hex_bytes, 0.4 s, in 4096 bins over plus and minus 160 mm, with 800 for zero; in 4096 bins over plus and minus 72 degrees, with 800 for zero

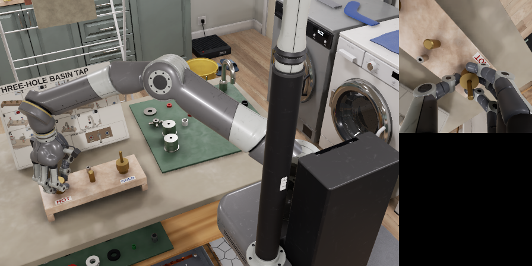R -458 955 1003, 0 100 0, -38 0 -93, 33, tips 0 -21 174, 30 9 173, 0 35 178, -30 9 173. Base. Camera 1054, -1 61 79, 100 2 0

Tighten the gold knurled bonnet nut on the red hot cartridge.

81F80E7FC801806C7EE148007AE82180082880980082A81D80082980A800800800
